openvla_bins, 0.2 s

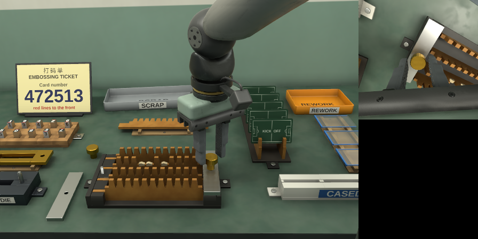R 58 63 664, 3 88 47, -86 26 -44, 33. Camera 1239, -3 -88 -47

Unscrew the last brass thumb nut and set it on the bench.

128 128 128 129 134 131 91
